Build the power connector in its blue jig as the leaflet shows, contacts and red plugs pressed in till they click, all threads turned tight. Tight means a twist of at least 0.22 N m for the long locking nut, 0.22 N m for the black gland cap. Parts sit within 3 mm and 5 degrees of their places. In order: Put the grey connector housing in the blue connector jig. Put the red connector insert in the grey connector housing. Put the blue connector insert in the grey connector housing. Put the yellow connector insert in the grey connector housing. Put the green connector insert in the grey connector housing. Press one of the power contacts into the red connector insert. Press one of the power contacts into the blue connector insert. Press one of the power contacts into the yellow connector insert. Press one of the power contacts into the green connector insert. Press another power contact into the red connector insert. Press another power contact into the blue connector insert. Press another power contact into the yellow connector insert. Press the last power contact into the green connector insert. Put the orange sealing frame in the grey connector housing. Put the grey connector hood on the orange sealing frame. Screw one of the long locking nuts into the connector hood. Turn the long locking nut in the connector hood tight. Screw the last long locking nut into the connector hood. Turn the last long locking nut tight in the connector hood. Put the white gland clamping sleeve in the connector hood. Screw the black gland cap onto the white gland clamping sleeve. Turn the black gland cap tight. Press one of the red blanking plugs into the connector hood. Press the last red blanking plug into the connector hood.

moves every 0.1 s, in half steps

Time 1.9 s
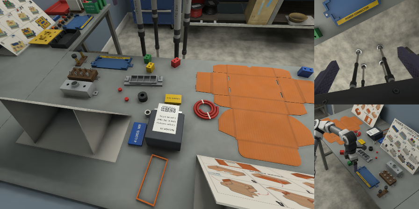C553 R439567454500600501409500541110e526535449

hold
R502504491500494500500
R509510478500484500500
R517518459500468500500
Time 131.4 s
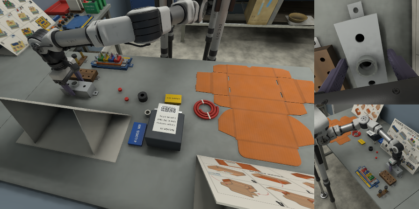C553 R403622371500600499480499402074e493553365

hold
R500500500501500501460
R500500500500500500460
R500500500500500500460
hold
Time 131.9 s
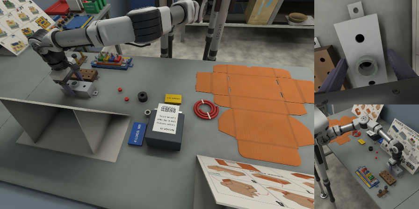C553 R403622371500600499480499402069e493553365

R500500500500500500460
R500500500500500500460
R500500500500500500490
R500500500501500499490
R500500500501500499490
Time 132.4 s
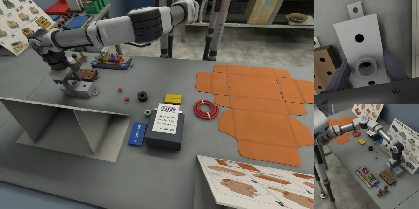C553 R403622371500600500480500402058e493553365

hold
R500500500500500500500
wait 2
R500480500
R500456500
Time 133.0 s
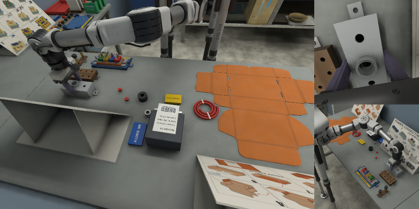C553 R403621371500600500480500402058e493553365

R501424501
R505404507
R516400525
R526410547e520462502
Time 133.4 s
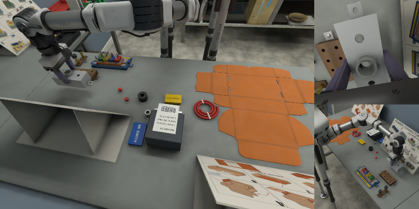C553 R404604374500600500480500402058e495544366

R538438571e524478494
R547464589500502500500e522498487
R556486603e523502486
R559494611e518494492
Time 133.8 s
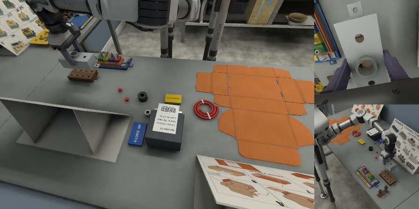C553 R413595391500600500479500402058e499542365

R556500603e507508493
R547502589e497518495
R534520567
R526534549
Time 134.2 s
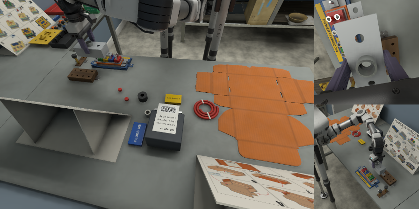C553 R422597409500600500479500402058e500544364

R515542529
R506538511
R501524501
hold
